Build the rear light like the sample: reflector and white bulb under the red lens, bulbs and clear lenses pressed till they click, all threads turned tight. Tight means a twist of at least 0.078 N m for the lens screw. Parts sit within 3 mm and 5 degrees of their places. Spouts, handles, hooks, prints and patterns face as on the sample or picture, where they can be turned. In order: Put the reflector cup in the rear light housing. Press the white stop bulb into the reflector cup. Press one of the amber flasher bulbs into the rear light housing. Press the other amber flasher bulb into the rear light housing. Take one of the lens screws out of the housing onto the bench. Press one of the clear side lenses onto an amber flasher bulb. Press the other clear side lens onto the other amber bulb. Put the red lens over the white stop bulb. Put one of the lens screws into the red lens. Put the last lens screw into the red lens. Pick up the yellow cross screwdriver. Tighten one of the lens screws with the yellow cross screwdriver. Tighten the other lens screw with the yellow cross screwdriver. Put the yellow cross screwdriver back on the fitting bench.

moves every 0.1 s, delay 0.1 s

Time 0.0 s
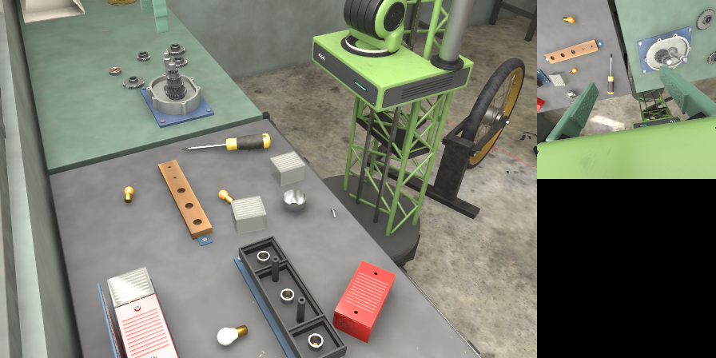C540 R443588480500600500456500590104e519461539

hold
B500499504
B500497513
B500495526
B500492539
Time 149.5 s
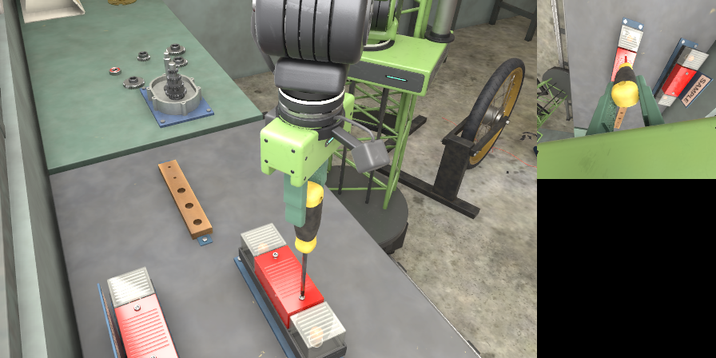C540 R511598349500600500451500413031e539512459

R500500499500460500500
R500502500499471500500
R500505500499487500500
R500504500
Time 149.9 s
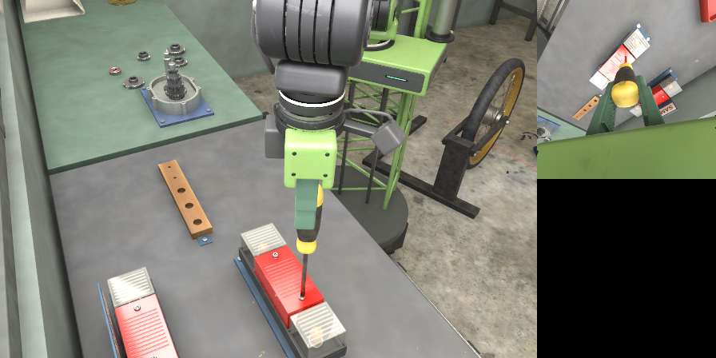C540 R511599349500600499497500400031e539513459

hold
hold
R500502500500503500500
R500502500500517500500
R500502501500532500500
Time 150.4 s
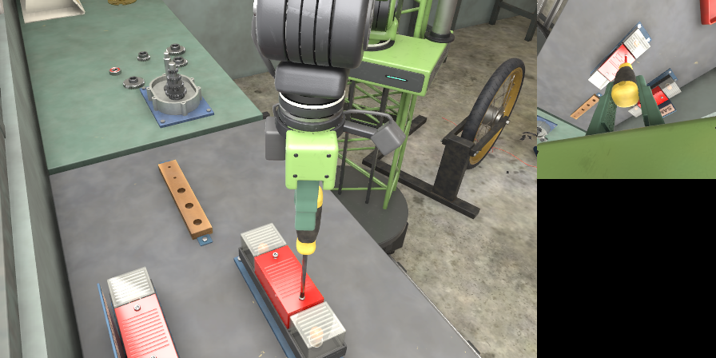C540 R511599349500600500493500400031e539513459

R500502501500539500500
R500502501500541500500
R500502501501541500500
R500502501500541500500
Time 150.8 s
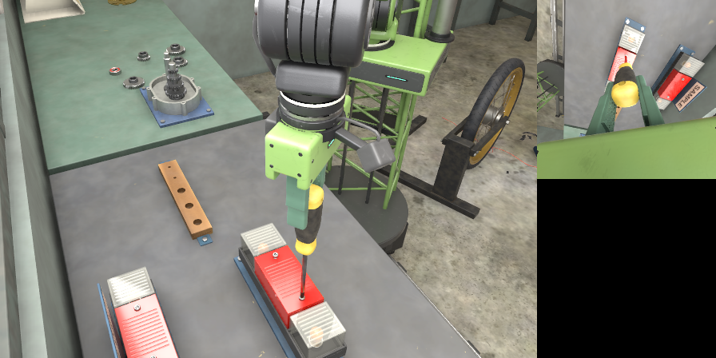C540 R511599349500600500440500420031e539512459

R501502501500541500500
R501502501500541500500
R501502500500541500500
R501502500500541500500
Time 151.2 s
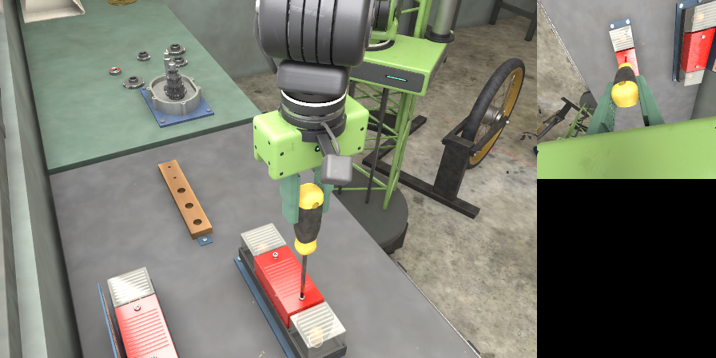C540 R511599350500600500405500468031e539512459

R501502500500541500500
R500500500500490500500
hold
hold
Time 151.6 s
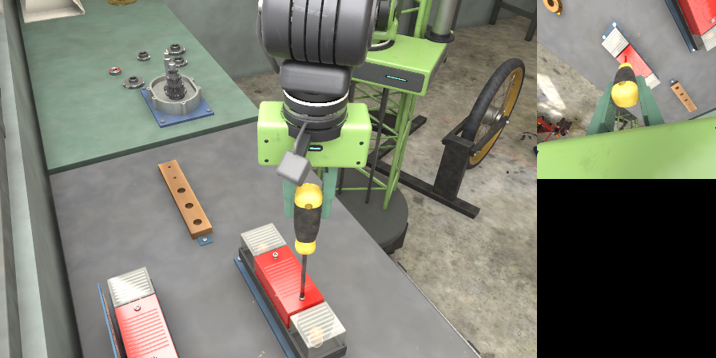C540 R511599350500600500400500497031e540512459

hold
hold
R500501500500502500500
R500502500500506500500
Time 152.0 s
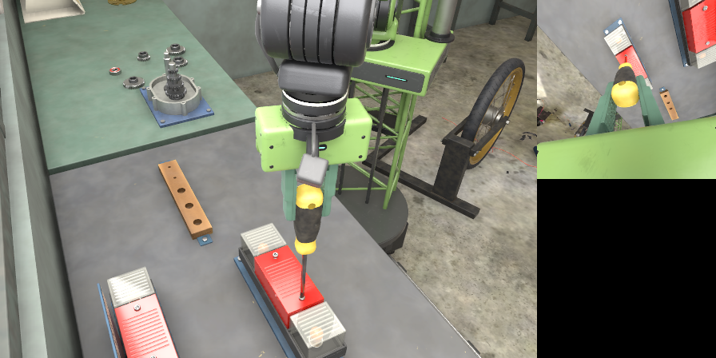C540 R511599350500600500402500482031e540512459

R500503500500512500500
R500503500500518500500
R501503500500523500500
R501503500500527500500
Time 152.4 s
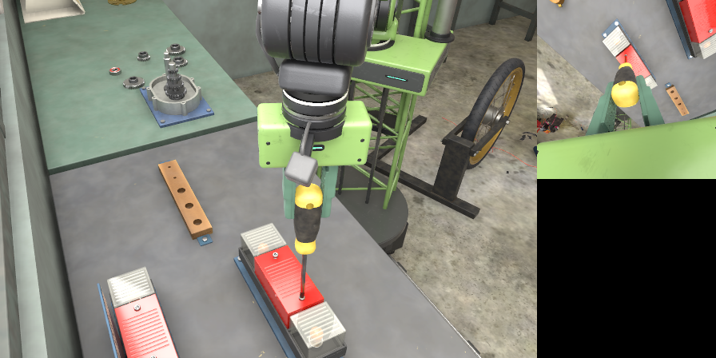C540 R511599350500600500400500498031e540511459

R500500500500494500500
hold
hold
R500500500500500500500
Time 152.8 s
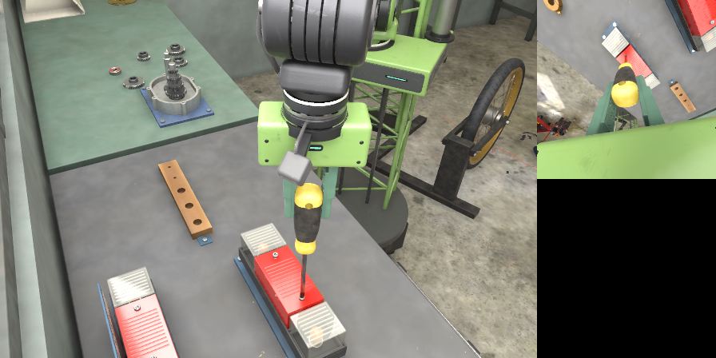C540 R511599350500600500400500502031e540511460

hold
hold
R500502500500502500500
R500503500500504500500
R500503500500507500500
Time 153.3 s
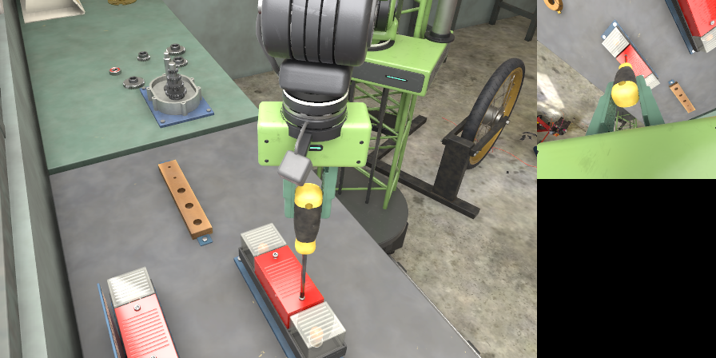C540 R511599350500600500400500503031e540511460

R500503500500508500500
hold
hold
hold
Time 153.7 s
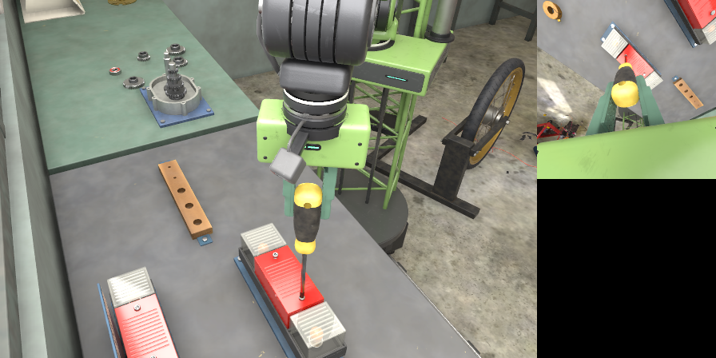C540 R512599350500600499401500511031e540511460

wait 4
R500503499500508500500
R500503499500517500500
R501503499500523500500
R500500500500498500500
